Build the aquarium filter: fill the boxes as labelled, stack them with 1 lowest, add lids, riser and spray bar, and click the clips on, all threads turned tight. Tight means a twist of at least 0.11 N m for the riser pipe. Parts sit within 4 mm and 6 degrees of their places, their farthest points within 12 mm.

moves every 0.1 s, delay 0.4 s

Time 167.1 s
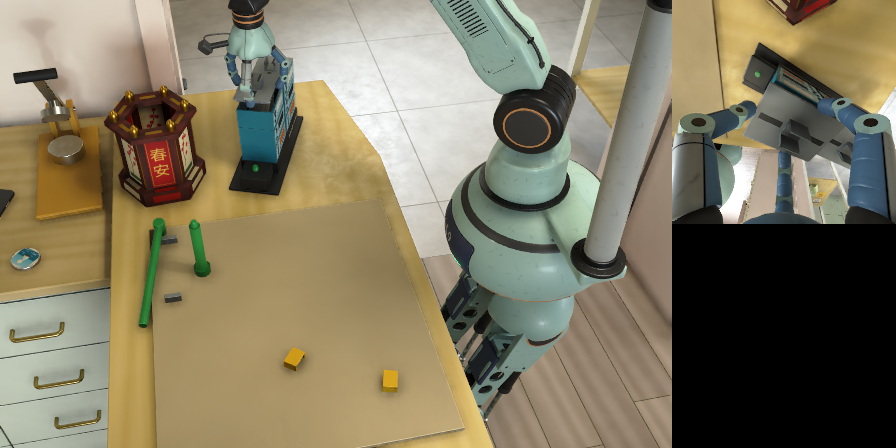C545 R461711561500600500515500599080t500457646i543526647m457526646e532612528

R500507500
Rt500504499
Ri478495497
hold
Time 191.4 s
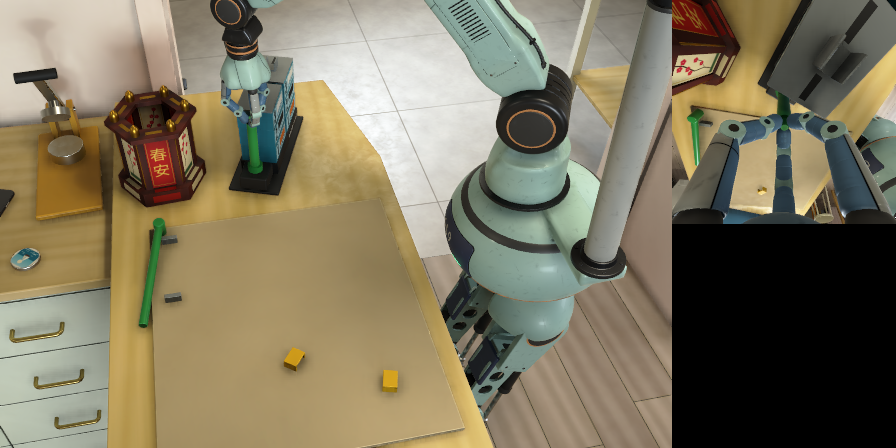C545 R459718545501600500599499489007t500489645i510507646m490505646e530611522

R500501500499458500500
R500501501500449500500
R500501501500447500500
R500500500499445500500m501502500
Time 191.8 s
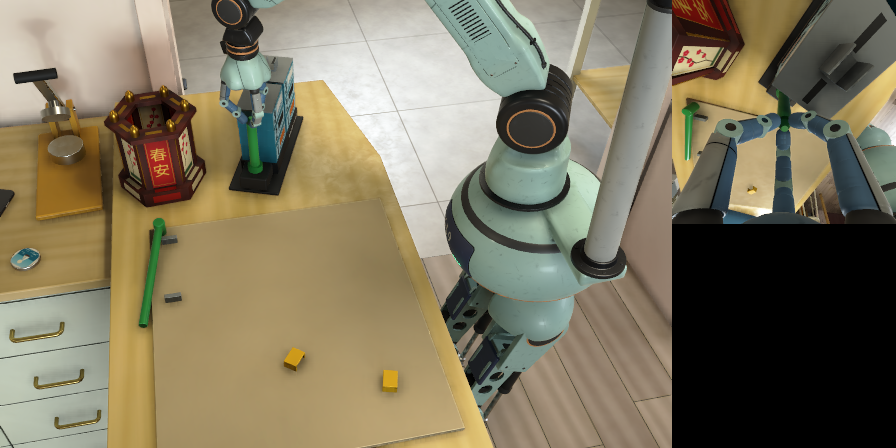C545 R459718545500600500600500503012t500487645i512508646m488506646e530611522

R500500500499447500500
R500500501500447500500m501502500
R500501500500446500500
R500501500499445499500
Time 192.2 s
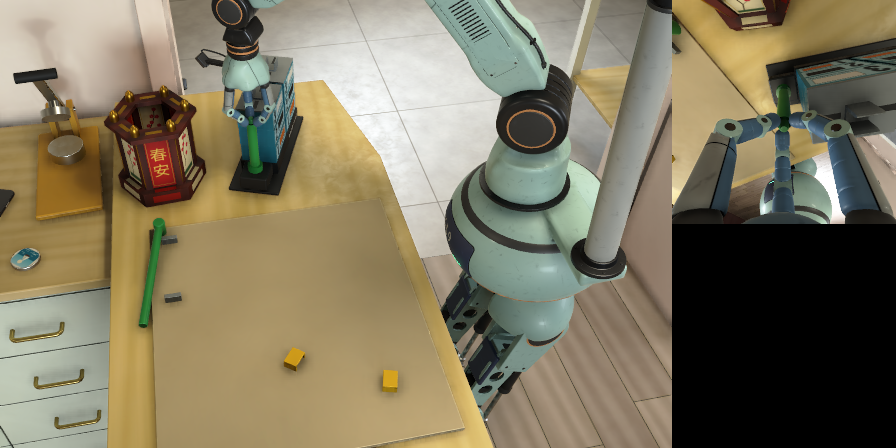C545 R459718545500600500570500572013t500486645i513508646m487505646e530611522

R500500500499447499500t500501500
R500500500499447500500
R500500500499447500500m500499500
R500500500499446500500
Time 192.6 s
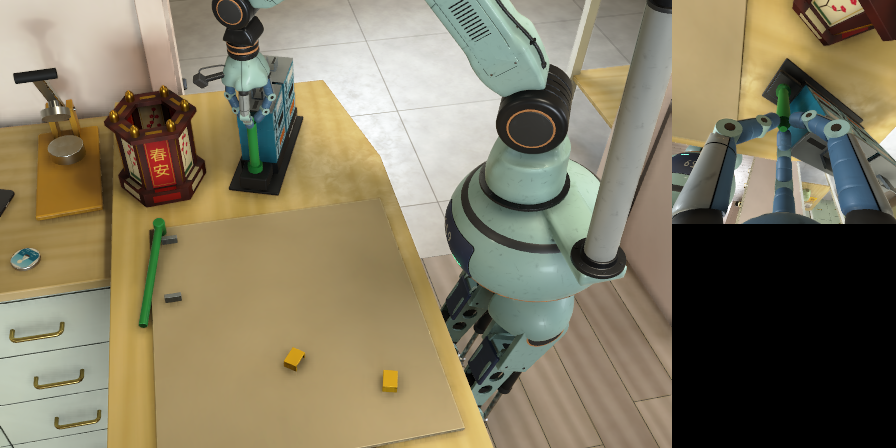C545 R459718545500600500495500600013t500486645i513508646m488507646e530611522

R499500500500447500500
R500500501500446500500
R500500500499446500500
R500500500499447500500
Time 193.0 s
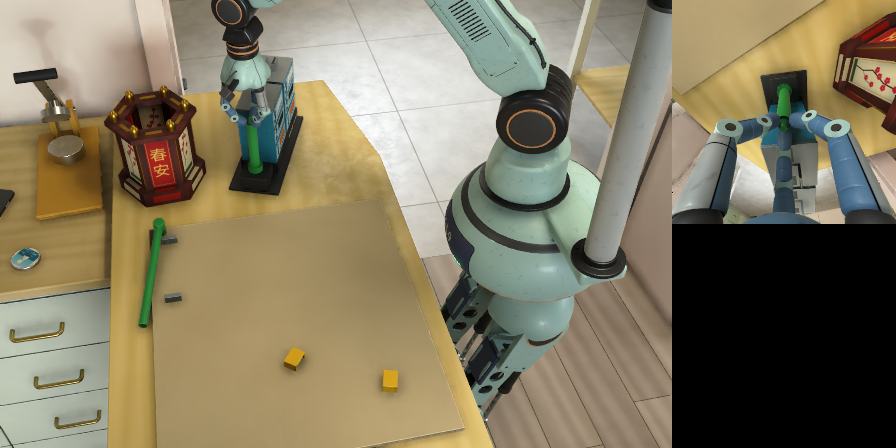C545 R459718545501600500425501566013t500486645i513508646m488507646e530611522

R500501500499446500500
R500500500500446500500
R500500500500446500500t500501499
R500500500500446500500
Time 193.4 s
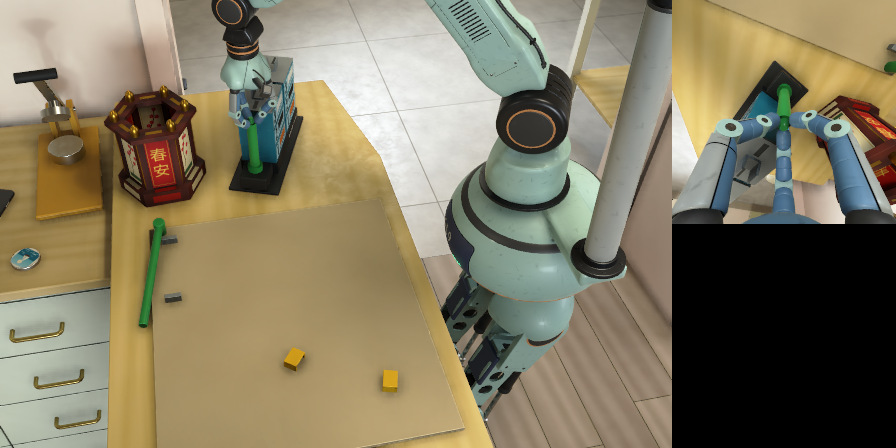C545 R459718545500600500400500490013t500486646i513508646m488507646e530611522

R500500500499446500500
R500500500499446499500
R500501500500447500500t500497502i498498501m502499501
R499501500500446500500i497498501m503499501
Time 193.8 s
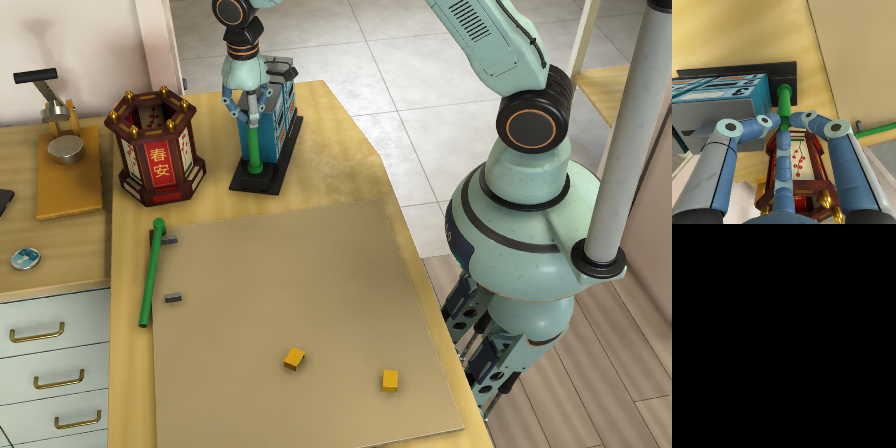C545 R459718545500600500439500421012t500487645i513508646m488506646e530611522

R500500500500448500500t500499501i499498499m502500499
R500501500499460500500t500504498i495495496m506498496
R500501501500475500500t500507498i493494496m508497496
R500501501500488500500t500506498i492494496m508497497
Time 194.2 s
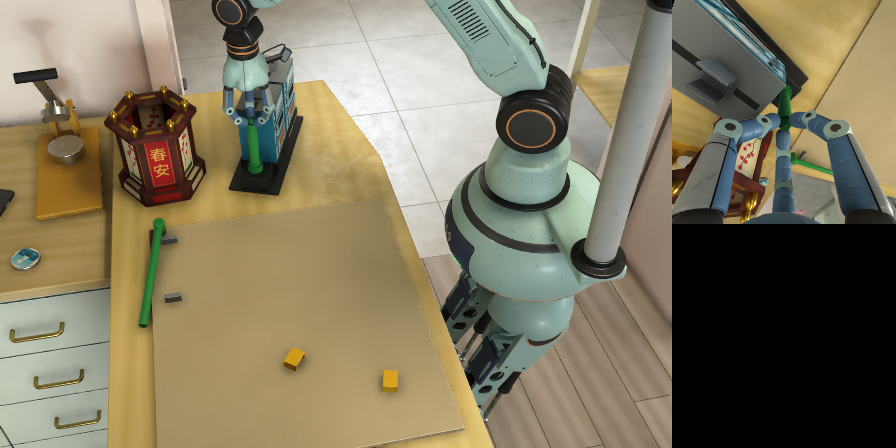C545 R459718545500600500517500401012t500486646i512508647m488506647e530611522

R500501501500495500500t500505498i492493496m509496496
Rt500506497i491493495m511496495
Rt500507497i490492494m512496494
Rt500508496i489491493m513495493
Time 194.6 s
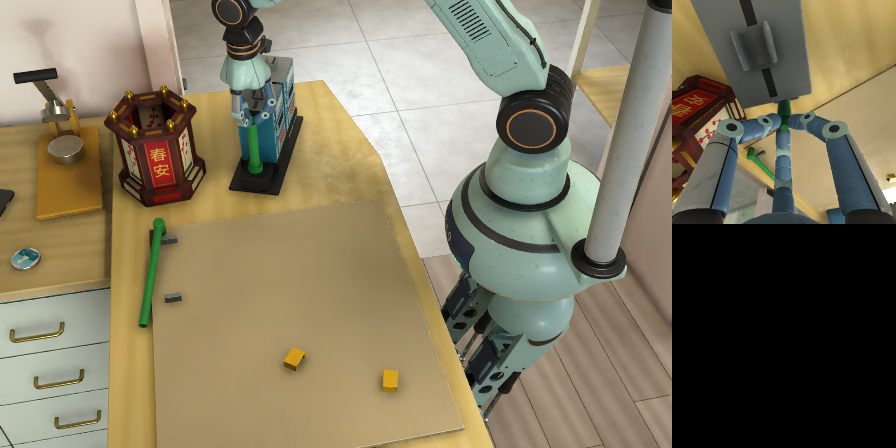C545 R459718545500600500563500422008t500488646i510508646m489505645e530611522

Rm514495493
R500501501500502500500t500509495i487490491m515494491
R500501501501518500500t500510495i486489491m516494491
R500501501501539500500i485489490m517493489
R500501501501550500500t500511494i484489489m518491489
R500500501501552500500t500512493i482490488m518490488
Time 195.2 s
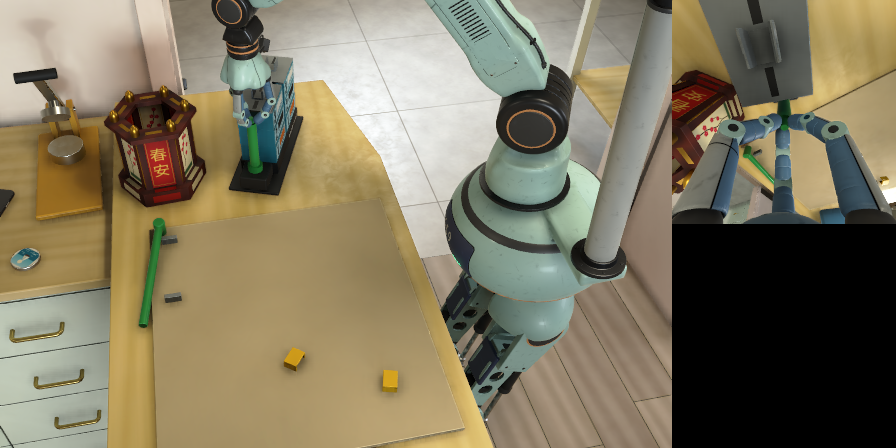C545 R459718545500600500565500424008t500488646i510508646m490504646e530611522

R500501501501553500500t500513493i481490488m519489487
R500501501501553500500i479490487
R500501501501553500500t500514492i478489486m520488485
R500501501501552500500t500515492i477489485m521488485
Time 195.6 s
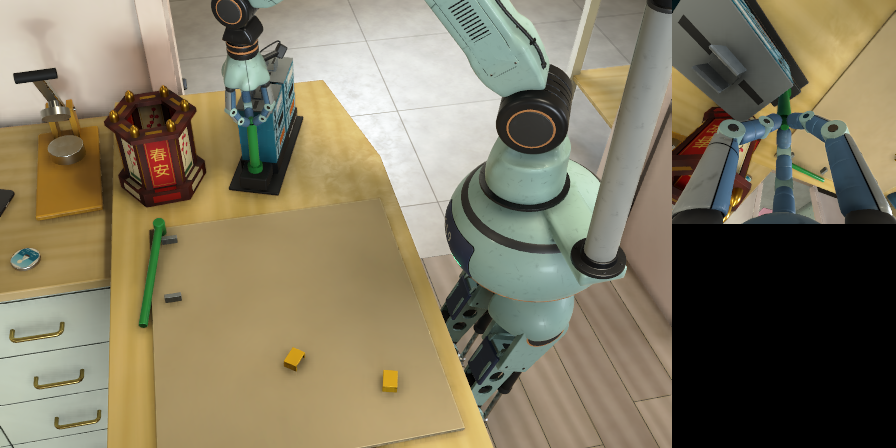C545 R459718545500600500513500401007t500489645i511506646m491505646e530611522

R500501500501551500500t500516491i476489484m522487484
R500500500501552500500t500516490i475488483m523487482
R500501500501552500500t500517489i475488482m524486481
R500501500501552500500
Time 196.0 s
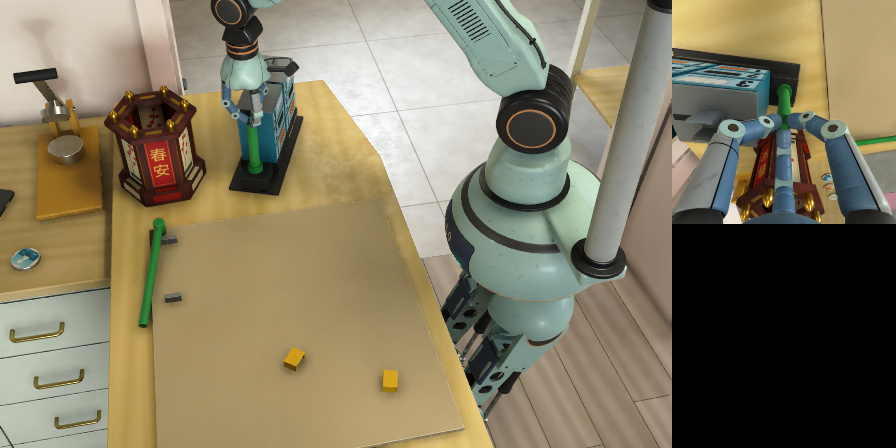C545 R459718545501600500438500422007t500489645i511506646m491505646e530611522

R500500500501551500500
R500500500501553500500
R500500500501552500500i474489482m525486481
R500501500501552500500
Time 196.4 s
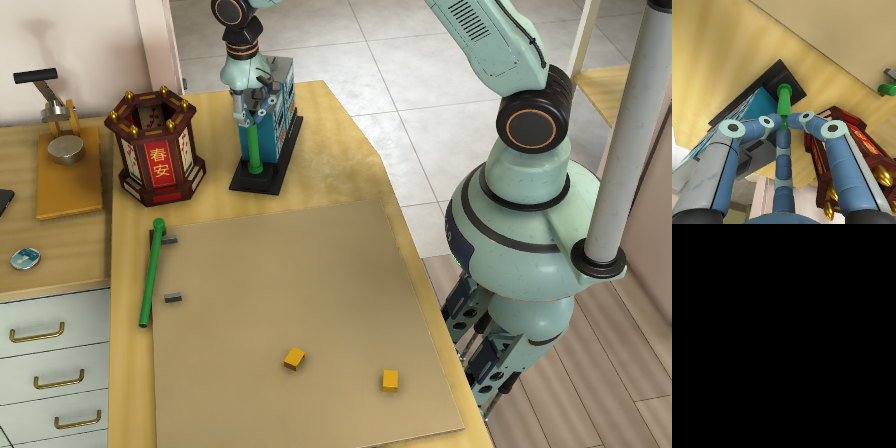C545 R459718545501600500401501488007t500489645i511506646m490505646e530611522

R499501500500553500500
R499501500500552500500
R499500500501552500500
R499500500501552500500
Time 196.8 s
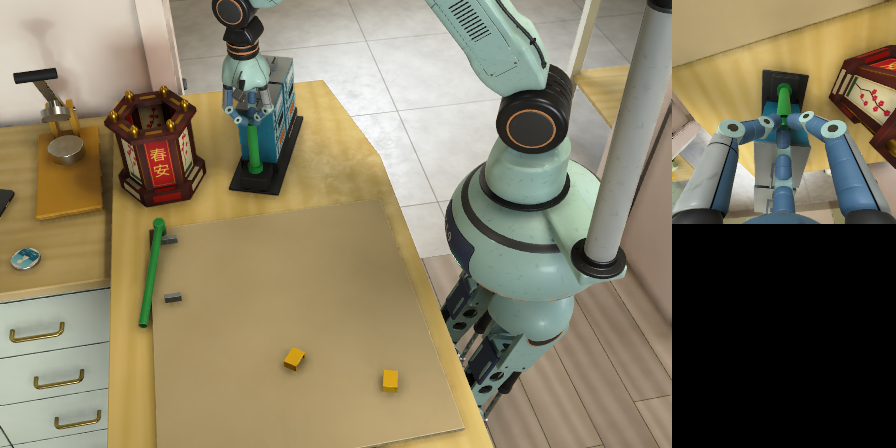C545 R459718545500600500422500562007t500489645i510506646m490505646e530611522

R499501500500551500500
R499501500500551500500
R499501500500553500500t500517490i474490482
R499501500500552500500
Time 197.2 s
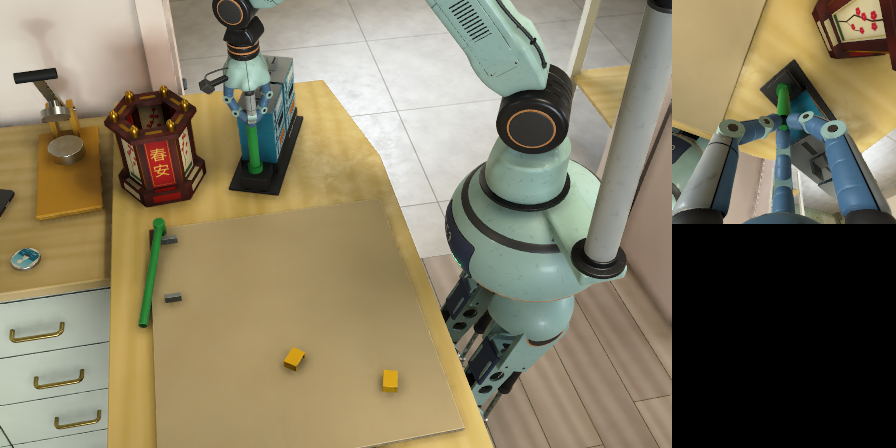C545 R460718545500600501490499600007t500489645i510506646m490505646e530611522

R499501501500552500500
R499500501501553500500
R499501501501552501500
R499501501501551501500
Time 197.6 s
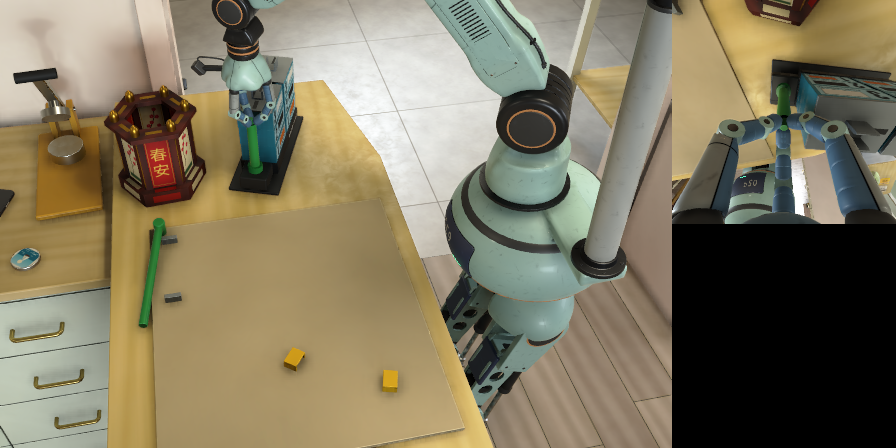C545 R460718545501600500563499578007t500489645i510507646m490505646e530611522

R499501501500535501500t500518490i476485482
R499501501500513500500
hold
hold
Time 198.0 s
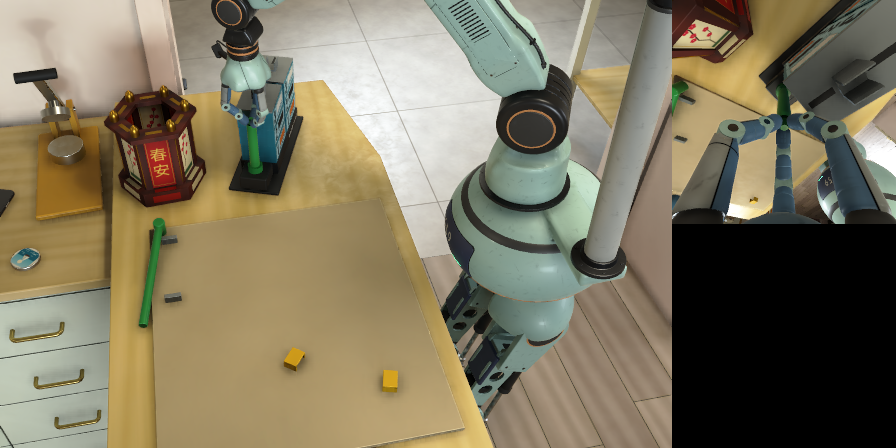C545 R459718545501600500600499510007t500489645i510507646m490505646e530611522

R500500500500500500500
hold
Rt500518489i475486482m524486482
hold
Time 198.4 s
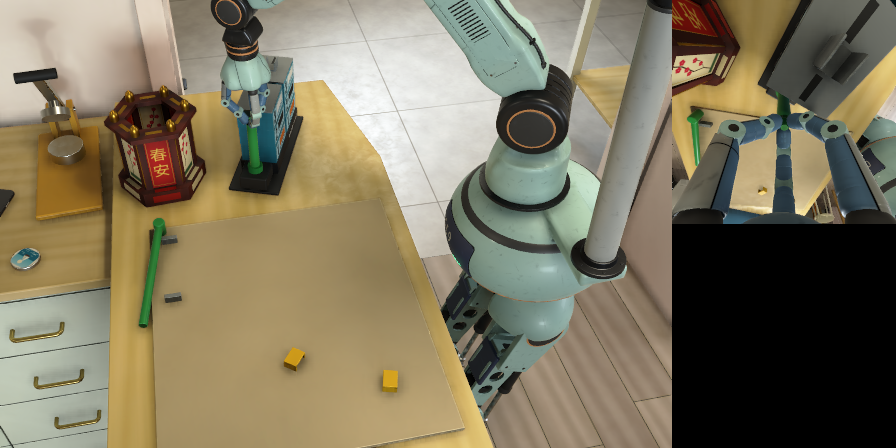C545 R460718545501600500599499488006t500489645i511506646m490505646e530612522

Rt500517490i476487483m523487483
R499500501500499501500t500508496i488493493m512493493
R499501501500498501500t500499500i501500500m499500500
R499501501500495501500t500497500i502501500m498501500
R500501501500491500500
R500501501500478500500i502500500
R500501501499461500500i501500500
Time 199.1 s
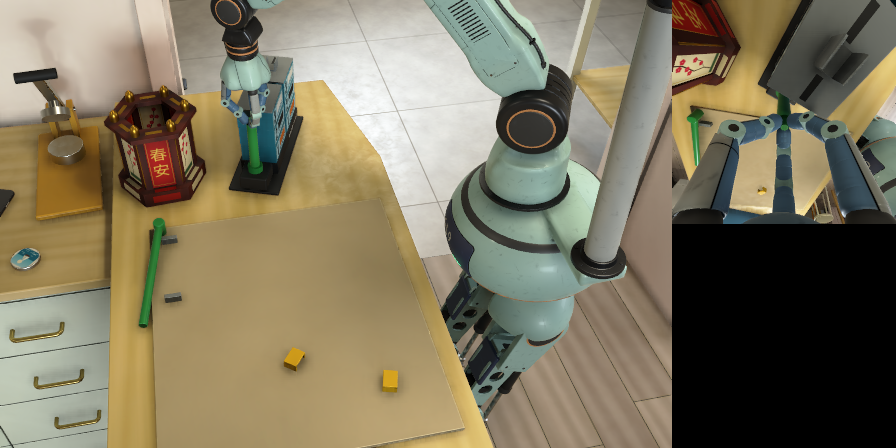C545 R459718545501600500599499489007t500489645i510507646m490505646e530612522

R500500500499450500500m500501500
R500500500499447500500
R500500501500446500500
R500500501500446500500m501501500
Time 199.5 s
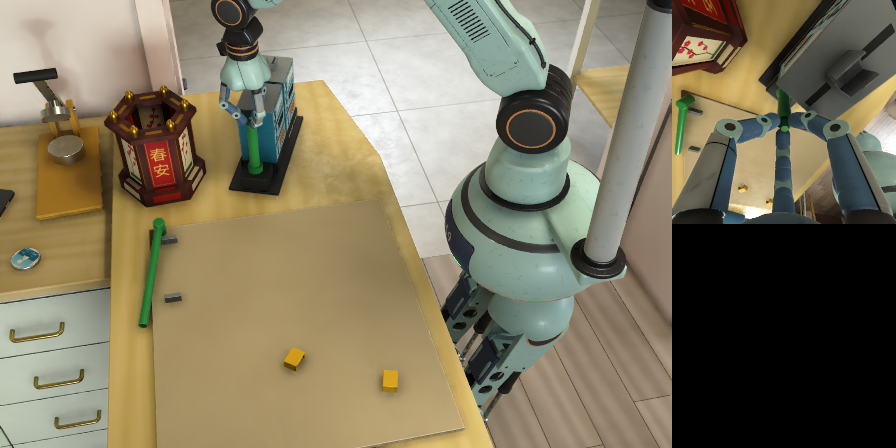C545 R459718545500600500599500515012t500486645i513508646m488505646e530611522

R500500500499446500500
R500501500499446500500
R500501500499446500500
R500500500499446500500t500501500
